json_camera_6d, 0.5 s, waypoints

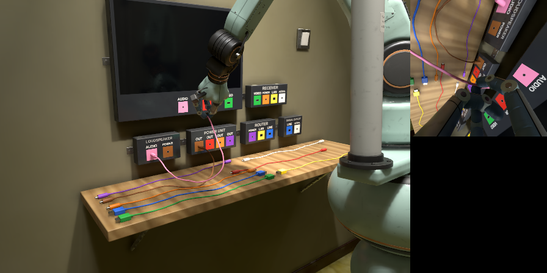R 6 -68 998, -20 67 71, -30 -73 61, 14, tips 0 29 102, 8 0 142, -9 -1 142. Base. Camera 1171, -1 -98 -22
{"arm": {"position": [0.006, -0.068, 0.998], "rotation": [-0.934, 0.092, -0.344, -0.297, -0.734, 0.611], "gripper": 0.014, "thumb": [0.000, 0.029, 0.102], "index": [0.008, 0.000, 0.142], "middle": [-0.009, -0.001, 0.142]}, "base": [0.000, 0.000, 0.000]}

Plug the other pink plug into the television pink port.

{"arm": {"position": [-0.044, -0.091, 1.011], "rotation": [-0.834, 0.128, -0.537, -0.452, -0.717, 0.530], "gripper": 0.016, "thumb": [0.000, 0.029, 0.102], "index": [-0.009, -0.003, 0.131], "middle": [0.008, -0.003, 0.132]}, "base": [0.000, 0.000, 0.000]}
